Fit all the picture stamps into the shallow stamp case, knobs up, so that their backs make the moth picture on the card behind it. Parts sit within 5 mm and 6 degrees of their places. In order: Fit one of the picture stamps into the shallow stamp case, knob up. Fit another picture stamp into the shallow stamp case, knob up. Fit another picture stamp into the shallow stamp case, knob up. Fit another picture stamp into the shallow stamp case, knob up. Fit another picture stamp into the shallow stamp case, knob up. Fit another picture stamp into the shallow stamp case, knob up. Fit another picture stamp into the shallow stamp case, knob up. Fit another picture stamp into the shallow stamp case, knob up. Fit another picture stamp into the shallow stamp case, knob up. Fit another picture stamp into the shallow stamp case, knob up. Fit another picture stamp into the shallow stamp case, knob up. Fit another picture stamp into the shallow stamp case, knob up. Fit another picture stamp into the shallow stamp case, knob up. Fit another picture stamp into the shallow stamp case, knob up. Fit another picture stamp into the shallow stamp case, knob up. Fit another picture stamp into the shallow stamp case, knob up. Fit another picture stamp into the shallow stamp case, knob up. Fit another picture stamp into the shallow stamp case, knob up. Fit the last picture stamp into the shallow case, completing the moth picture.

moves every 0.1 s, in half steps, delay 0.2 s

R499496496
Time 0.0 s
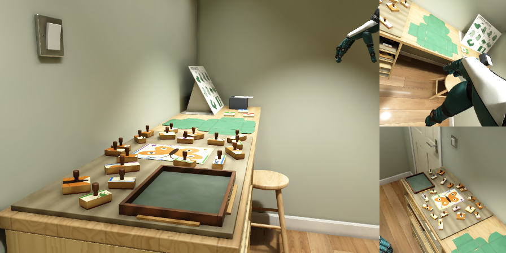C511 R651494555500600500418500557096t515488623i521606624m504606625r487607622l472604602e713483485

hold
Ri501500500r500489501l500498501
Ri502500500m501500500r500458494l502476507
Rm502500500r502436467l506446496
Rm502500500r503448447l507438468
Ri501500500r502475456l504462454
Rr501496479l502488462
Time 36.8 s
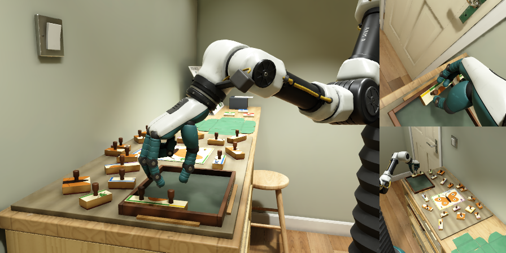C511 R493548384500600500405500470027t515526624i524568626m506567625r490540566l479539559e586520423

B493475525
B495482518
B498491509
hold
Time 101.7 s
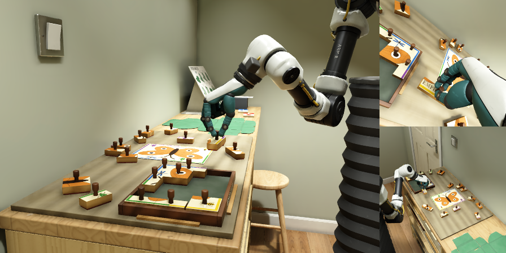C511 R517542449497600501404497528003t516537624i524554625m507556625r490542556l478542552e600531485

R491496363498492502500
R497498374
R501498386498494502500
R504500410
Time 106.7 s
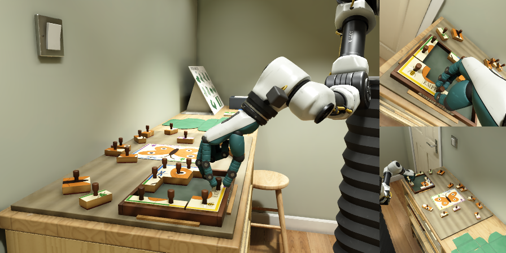C511 R515556400496600495401497516015t515531624i524560626m506562625r490543557l478542552e599517455

Rl500499505
Rr500501503
R502490502r500500502l500500503
R502482502
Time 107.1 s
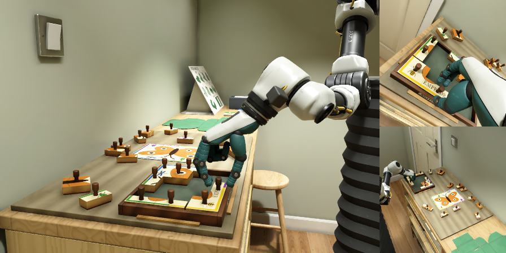C511 R515556400496600495401497516026t515526624i524568626m506568625r490540564l479539556e600517455

R502472502
R502464502500498500500r500500501
R499464508500490500500
R500472520500478502500
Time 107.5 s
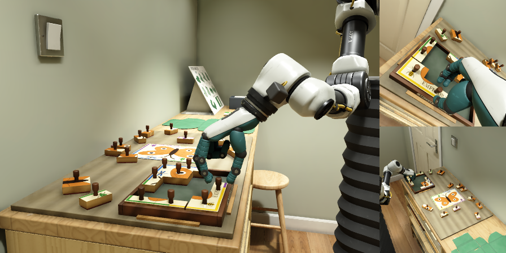C511 R515553401496600495401497516026t515526624i524567626m506568625r490540565l479539559e600517455

R497486539502462502500
R494492556503446504500
R491496571505432503500
R490498579505424503500
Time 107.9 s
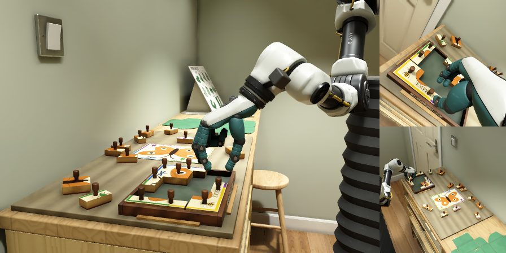C511 R515548404496600494400496502026t515526624i524567626m506567625r490540566l479539559e600519458

R491498583505422503500
R489496583504422501500
R489496585504424501500
R490496587502424502500
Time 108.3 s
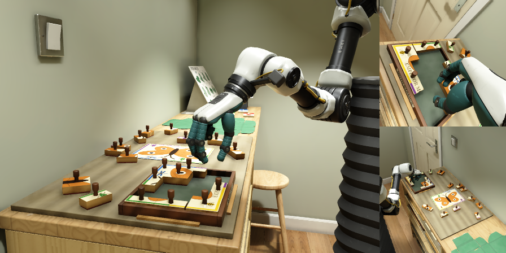C511 R512548419496600496411495455026t515526624i524567626m506567625r490540566l479539559e596527478

R490498591502426502500
R489496594504426499500
R489496596504430499500
R488496600504432499500
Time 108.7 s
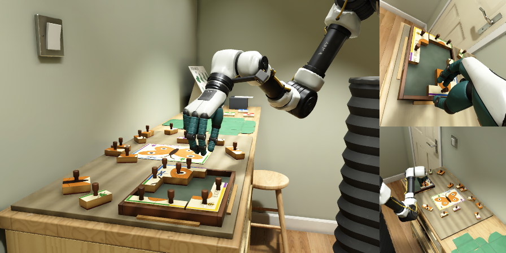C511 R509548436496600497445495417026t515526624i524567626m506567625r490540566l479539559e582525507

R487498604502436498500
R483496609502436498500
R482496611502440498500
R482496615502444500500
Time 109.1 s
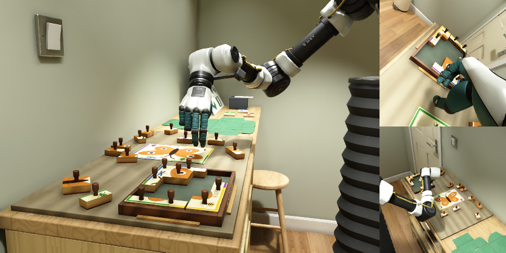C511 R507548453497600498483498401026t515526624i524567626m506568625r490540566l479539559e569509532

R483496619502448500500
R484496623502450500500
R484496623502456498500
R483496627502460498500
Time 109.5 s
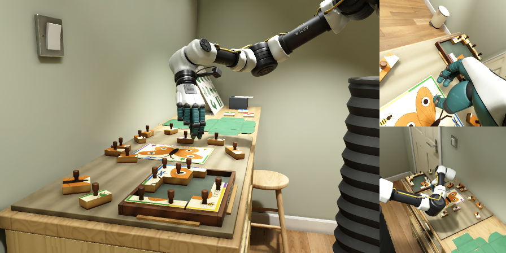C511 R503548478498600499527499404026t515526624i524567626m506567625r490540566l479539559e562494543

R483498629504466497500
R484502623502474500500
R489508606502482500500
R493512583502490500500
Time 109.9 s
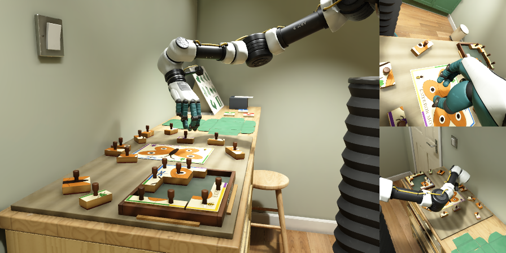C511 R499548503500600499552499415026t515526624i524567626m506567625r490540566l479539559e559487544

R499514549504494499500
R500512524
R503506506
hold
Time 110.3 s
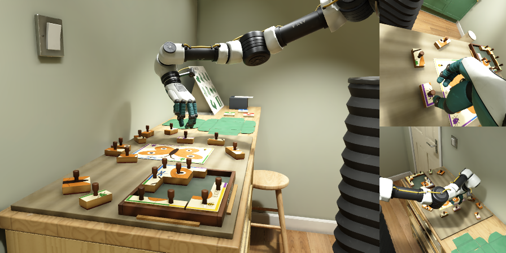C511 R496551520500600499560499420026t515526624i524567626m506567625r490540566l479539559e557486541

hold
R506496499
hold
hold
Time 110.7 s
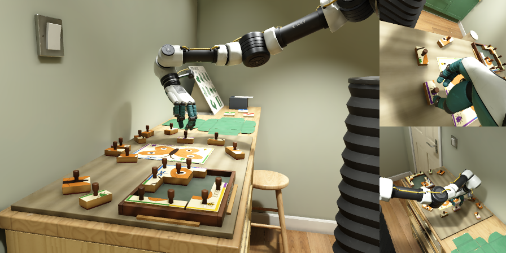C511 R496552521500600500560500420026t515526624i524567626m506567625r490540566l479539559e556487539

hold
hold
R506494497
hold
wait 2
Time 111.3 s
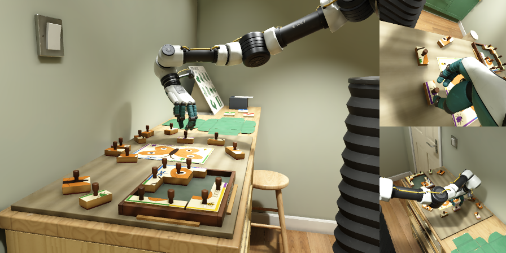C511 R496552521500600500560500420026t515526624i524567626m506567625r490540566l479539559e556487540

R504508499t500505500i500494500m500496501
R504520499
R506524497t500505500i500494500m500495500
R506518497t500504500i500494500m500494500
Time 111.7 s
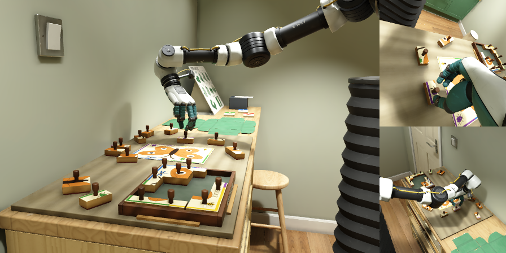C511 R496553521500600500560500420022t515528624i524565626m506566625r490540566l479539559e556487539

R506508497t500504500i500494500m500494500
Rt500504500i500494500m500495500
R506496499t500504500i500493500m500494500
Rt500505500i500494500m500494500
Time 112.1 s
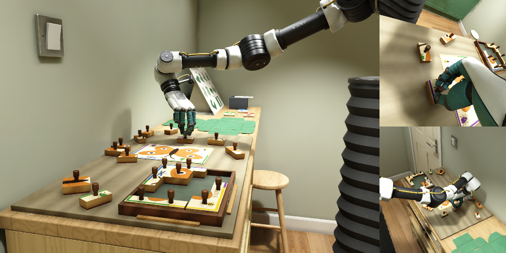C511 R496557521500600500560500420010t515534624i524557626m506559626r490540566l479539559e556490536

Rt500499500i500499499m500494500
Rt500504498i499496498m500498498
Rt501509497i498494497m500498497r500500498l500500499
R504494499t501511497r500500497l501500497
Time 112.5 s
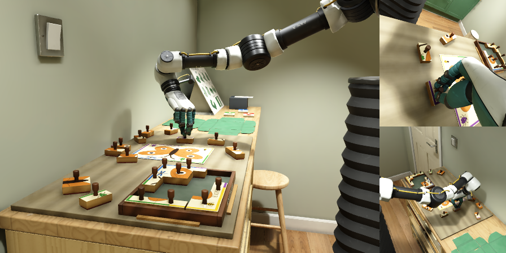C511 R496557521500600500560500420005t515535625i524554627m506555627r490540566l479539559e556490536

R504482499i499495499m500497499
R506468499r500500497l501501497
R506450497i499494498m500496498r500500497l501501497
R505438495500502500500
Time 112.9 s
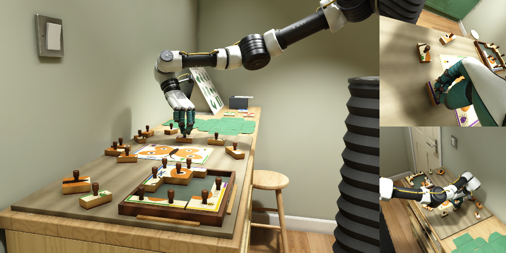C511 R496556521500600500560500420003t515536624i524554626m506555625r490540563l479539557e556490536

R503436481498508500500r500500497l500500498
R499444464498516500500t502509497l500500498
R495464440498526500500r500500497l500500498
R493480418498536500500t502510497i498494498m500496498l500501498
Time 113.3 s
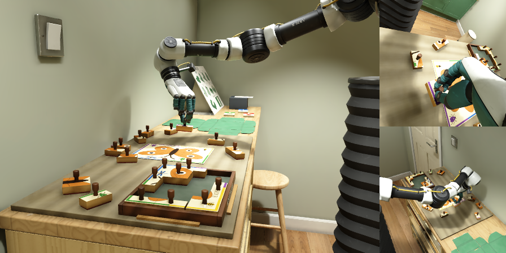C511 R496546520500600500559500419003t515536624i525553626m506555625r491540560l479540554e557484543

R494492401498542500500r499501498
R498496391498548500500t502511497m500495498
R502496390496550503500i497493497l500501499
R506498389496552503500r500501499
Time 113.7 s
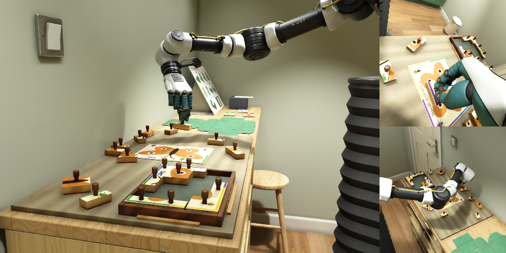C511 R494542503500600500536500407003t515536624i525553626m507555625r490540557l479541552e558482546

R510498388496552503500
R516498389496552501500
R523498390498552500500t502511496m499495498r500502499
R527498391498550500500
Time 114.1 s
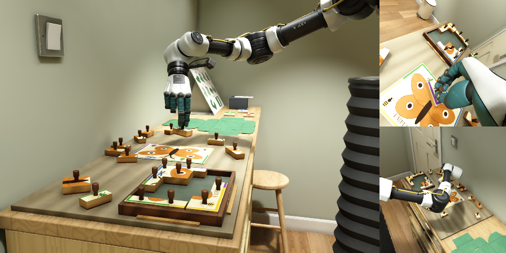C511 R496542481499600498502498400003t515536624i524553626m507555625r490541556l478542551e560485547

R532498388496552501500
R537496392496552501500
R542496395498552500500
R546496398500552500500
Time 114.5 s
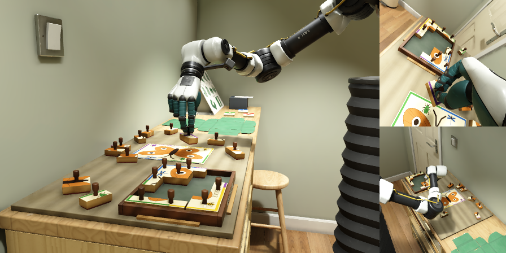C511 R500542463499600497473497404003t515536624i524553626m506554625r490543556l478542551e565501540

R551498399500552500500
R556498404500550498500
R555498413500546498500
R551498426500540500500
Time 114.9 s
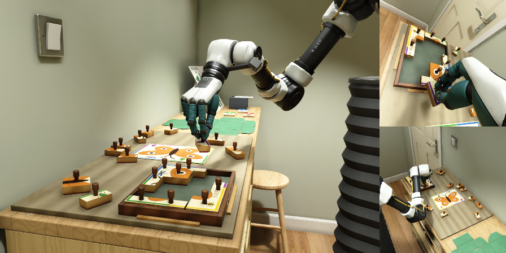C511 R510542440498600496438496422003t515536624i524553626m506554625r490543556l478542551e578522516

R541504444502530500500
R532510462502520500500
R517522481500512500500
R509532494
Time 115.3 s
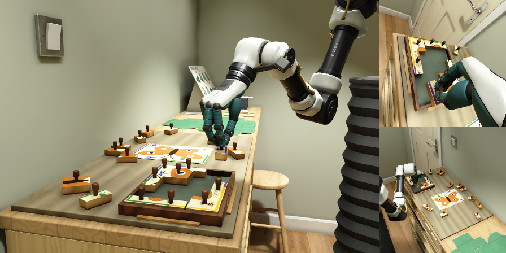C511 R519542428499600496421496438003t515536624i524553626m506554625r490543556l478542551e594530489

R502532502
R502524500
R502512500
hold
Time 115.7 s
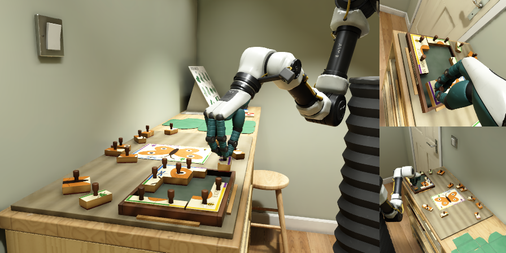C511 R520548425499600496418497443003t515536624i524553626m506554625r490543556l478542551e599531486

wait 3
R502498500
R500498500
hold
hold
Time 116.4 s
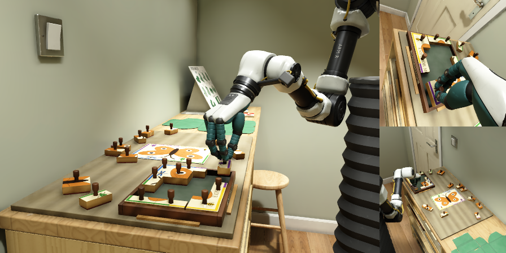C511 R520550425498600496418496442003t515536624i524553626m506554625r490543556l478542551e600531486

hold
R502498500500502500500
R502500500498508500500
R502502498496510501500
R502504498
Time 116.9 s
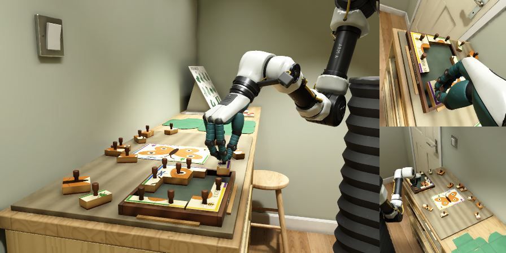C511 R520550425498600496418497443003t515536624i524553626m506554625r490543556l478542551e599531486

R502504500
R502506500
R502506500
R502508500
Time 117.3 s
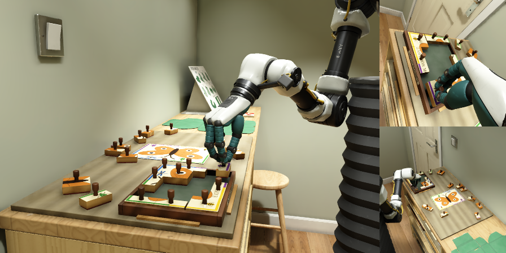C511 R520551425498600494416495447003t515536624i524553626m506554625r490543556l478542551e601531486

R504506501
R507506503
R509506502
R507508503
